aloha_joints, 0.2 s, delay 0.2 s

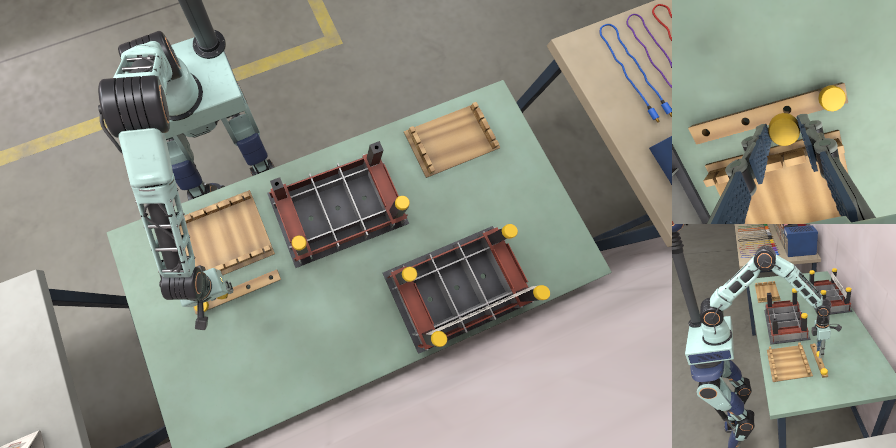R joints -2 43 -16 96 16 43 -20, 552 -88 916, 1 0 -100, -2 -100 0, 36. Torso joints 409. Base. Camera 723 160 2031, -20 10 -98, 38 92 2
[-0.029, 0.744, -0.272, 1.670, 0.274, 0.757, -0.356, 0.26, 0.409, 0.000, 0.000, 0.000]

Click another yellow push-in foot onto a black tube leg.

[-0.195, 0.488, -0.314, 1.855, 0.202, 0.829, -0.204, 0.19, 0.409, 0.000, 0.000, 0.000]
